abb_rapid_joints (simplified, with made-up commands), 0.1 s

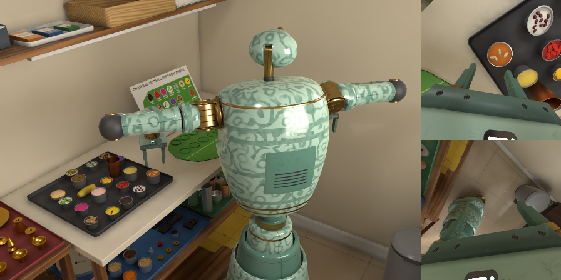R joints 36 87 -44 128 107 -95 69, 339 -389 92, 0 0 -100, 0 -100 0, 110. L joints 76 93 -88 130 105 -89 61, 314 407 84, -3 0 -100, 5 100 0, 63. Torso joints 303. Base. Camera -1211 535 994, 85 -21 -47, -25 -97 -3
T_ROB_R: MoveAbsJ [36.1,87.3,-43.6,128.3,106.7,-94.6,69.4], v10, fine, tool0;
T_ROB_R: g_MoveTo 110.0;
T_ROB_L: MoveAbsJ [76.3,93.1,-88.1,129.5,104.9,-89.1,61.2], v10, fine, tool0;
T_ROB_L: g_MoveTo 63.1;
Set_torso [303.5];
Set_base [0.0,0.0,0.0];

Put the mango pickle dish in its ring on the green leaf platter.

T_ROB_R: MoveAbsJ [36.1,87.3,-43.6,128.2,106.7,-94.7,69.5], v10, fine, tool0;
T_ROB_L: MoveAbsJ [74.8,99.6,-88.5,125.0,105.2,-84.5,48.3], v400, fine, tool0;
Set_base [0.1,-0.2,0.0];
